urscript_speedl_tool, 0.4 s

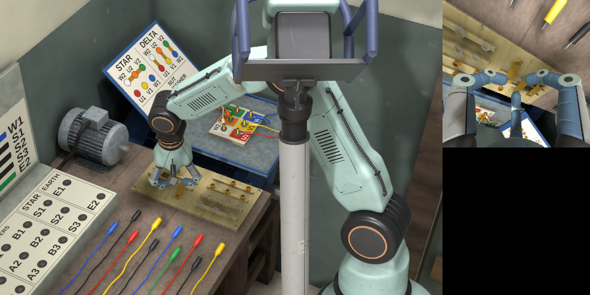R -90 1287 1287, 5 99 15, -90 -2 44, 32, tips 0 -24 133, 21 12 133, -21 12 133. Base. Camera 1344, 1 67 74, 100 -2 0

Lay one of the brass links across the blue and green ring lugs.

speedl(in_tool([0.006, -0.001, 0.019, 0.00, -0.05, -0.15]), a=5)
rq_move(197)
set_thumb([0.000, 0.000, 0.000])
set_index([0.000, 0.000, 0.000])
set_middle([0.000, 0.000, 0.000])
set_base([0.000, 0.000, 0.000])
